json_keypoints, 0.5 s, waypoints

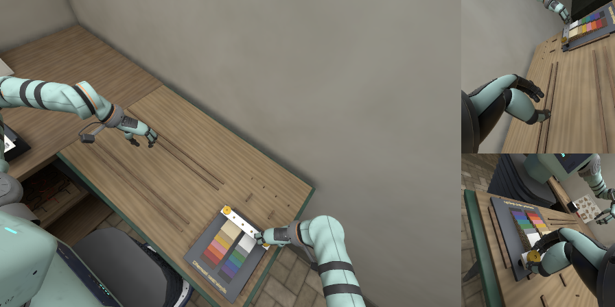R 436 -284 919, 0 0 -100, -51 86 0, 19, tips 13 24 104, 20 55 105, 5 55 105. L 402 198 1021, 0 0 -100, -71 71 0, 25, tips 13 -21 104, 20 -58 105, 5 -58 105. Base. Camera 242 -193 1599, 47 24 -85, 61 -79 11
{"right": {"points": [435.8, -284.3, 1039.3, 445.3, -300.8, 919.2, 425.7, -267.4, 919.3], "thumb": [13.0, 23.9, 104.0], "index": [20.2, 55.2, 104.7], "middle": [5.2, 55.3, 105.2]}, "left": {"points": [402.5, 198.2, 1140.8, 386.6, 214.0, 1020.8, 418.2, 182.2, 1020.8], "thumb": [12.6, -20.9, 104.1], "index": [19.7, -58.4, 105.2], "middle": [5.4, -58.3, 105.3]}, "base": [0.0, 0.0, 0.000]}

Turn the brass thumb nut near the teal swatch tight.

{"right": {"points": [435.3, -284.9, 1039.0, 433.7, -296.6, 919.0, 435.6, -272.9, 919.0], "thumb": [14.1, 42.9, 98.0], "index": [18.9, 47.2, 102.2], "middle": [5.0, 44.7, 101.3]}, "left": {"points": [402.2, 198.2, 1140.9, 386.2, 214.0, 1020.9, 417.9, 182.1, 1020.9], "thumb": [12.5, -21.0, 104.1]}, "base": [-0.2, 0.0, 0.000]}
